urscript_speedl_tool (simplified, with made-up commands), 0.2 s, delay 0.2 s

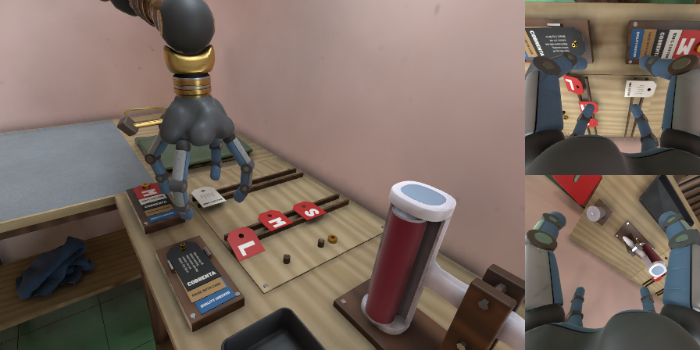R 311 48 141, 0 100 0, -48 0 87, 195, tips 0 -110 179, 109 0 179, 0 109 179, -109 0 179. L -106 286 495, 2 100 0, -98 2 19, 126, tips 0 75 179, 71 0 179, 0 -71 179, -72 0 179. Camera 365, 1 45 89, 100 -3 0

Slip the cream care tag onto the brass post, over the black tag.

right: speedl(in_tool([0.000, 0.001, 0.000, 0.00, 0.00, 0.00]), a=5)
right: rq_move(0)
right: set_thumb([0.000, 0.000, 0.000])
right: set_index([0.000, 0.000, 0.000])
right: set_middle([0.000, 0.000, 0.000])
right: set_ring([0.000, 0.000, 0.000])
left: speedl(in_tool([-0.200, -0.017, 0.020, 0.08, -0.10, 0.01]), a=5)
left: rq_move(82)
left: set_thumb([0.000, 0.000, 0.000])
left: set_index([0.000, 0.000, 0.000])
left: set_middle([0.000, 0.000, 0.000])
left: set_ring([0.000, 0.000, 0.000])
